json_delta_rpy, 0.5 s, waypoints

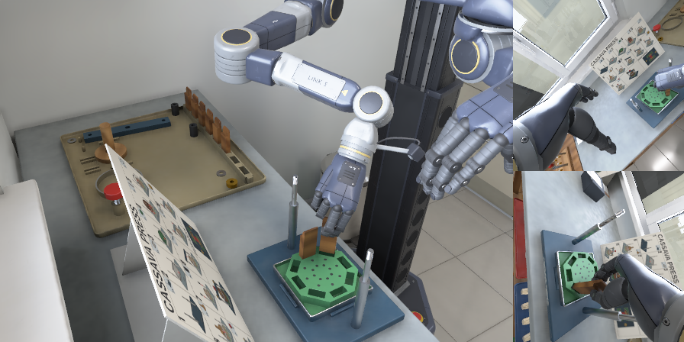R 411 149 124, 14 -24 -96, 85 53 0, 9, tips 15 33 124, 23 57 125, 7 57 125, -10 43 56, -22 42 51. L 446 373 392, 0 0 -100, -88 48 0, 96, tips 15 12 123, 21 -106 124, 4 -106 125, -13 -107 122, -28 -104 102. Base. Camera 944 539 725, -54 -61 -59, -75 67 -1

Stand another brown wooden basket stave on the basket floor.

{"right": {"position": {"x": 1.0, "y": -0.7, "z": -13.9}, "rotation": {"roll": -0.8, "pitch": -0.3, "yaw": 0.4}, "grip": 0.00, "thumb": {"thumb_x": 0.9, "thumb_y": 14.6, "thumb_z": -4.7}, "index": {"index_x": -0.6, "index_y": -6.2, "index_z": -2.2}, "middle": {"middle_x": -1.1, "middle_y": -7.4, "middle_z": -3.1}, "ring": {"ring_x": -0.3, "ring_y": -0.5, "ring_z": 0.5}, "little": {"little_x": 0.5, "little_y": -0.5, "little_z": 0.4}}, "left": {"position": {"x": -0.1, "y": 0.2, "z": -0.1}}, "base": {"forward": 0.0, "left": 0.2, "turn_left": 0.0}}
